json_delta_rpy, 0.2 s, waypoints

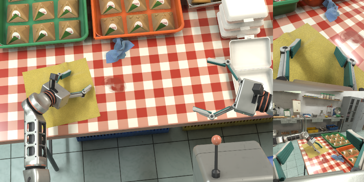R 515 4 1207, 43 90 -7, 87 -39 29, 144. L 773 413 778, 60 -57 -57, -69 -72 0, 100. Camera -47 256 2469, 40 -4 -91, -11 -99 0

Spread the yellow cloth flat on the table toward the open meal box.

{"right": {"position": {"x": 0.2, "y": 0.2, "z": 0.3}}, "left": {"position": {"x": -23.1, "y": -48.5, "z": -3.0}, "rotation": {"roll": 0.5, "pitch": 1.0, "yaw": -5.0}}}
